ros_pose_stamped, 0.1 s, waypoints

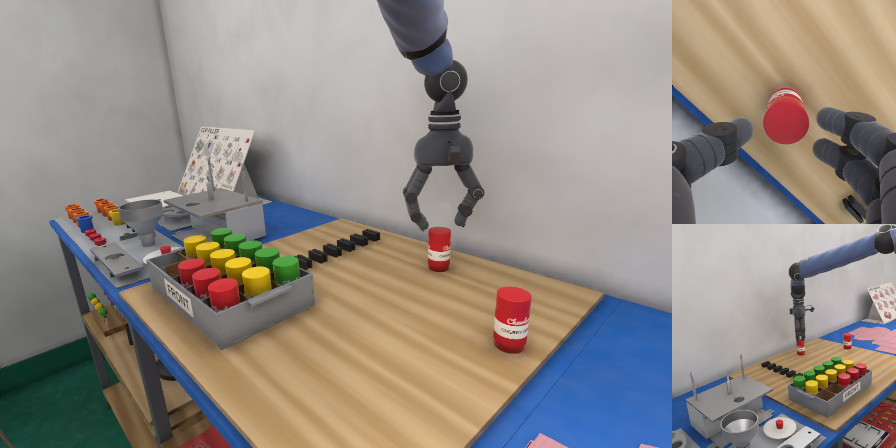R 962 -70 125, 0 0 -100, -82 57 0, 54, tips 0 -38 176, 15 38 178, -15 38 178. Base. Camera 373 -635 388, 49 81 -32, 85 -53 -5
pose: {position: {x: 0.9622, y: -0.0704, z: 0.1252}, orientation: {x: -0.464, y: 0.886, z: 0.000, w: 0.000}}
gripper: {position: 0.0536}
thumb: {thumb_x: 0.0000, thumb_y: -0.0384, thumb_z: 0.1762}
index: {index_x: 0.0152, index_y: 0.0377, index_z: 0.1779}
middle: {middle_x: -0.0152, middle_y: 0.0378, middle_z: 0.1777}
base: {forward: 0.0000, left: 0.0000, turn_left: 0.000}

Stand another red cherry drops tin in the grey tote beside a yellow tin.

pose: {position: {x: 0.9626, y: -0.0701, z: 0.1229}, orientation: {x: -0.465, y: 0.885, z: 0.001, w: 0.000}}
gripper: {position: 0.0540}
thumb: {thumb_x: 0.0000, thumb_y: -0.0393, thumb_z: 0.1761}
middle: {middle_x: -0.0152, middle_y: 0.0379, middle_z: 0.1776}
